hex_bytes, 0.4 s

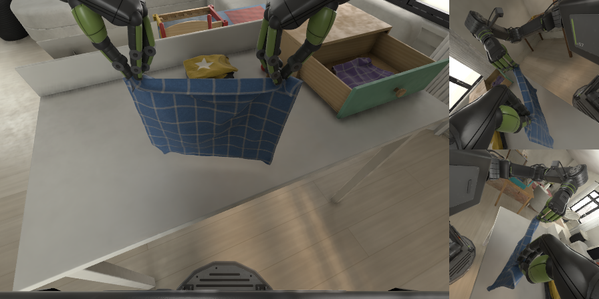R 90 190 281, 0 100 1, -100 0 -2, 0, tips 16 47 121, 23 56 126, 4 53 125, -13 50 121, -28 52 109. L -136 188 283, 0 100 0, -100 0 -7, 0, tips 13 -37 125, 18 -51 125, 4 -48 126, -12 -47 122, -27 -49 109. Base. Head 0 54. Camera 1378, 0 81 59, 100 0 0

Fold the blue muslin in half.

8207FC96D800800800FFF800800800800800800800800800800800800800800800829802975800800800FFF800800800800800800800800800800800800800800800800800800800800
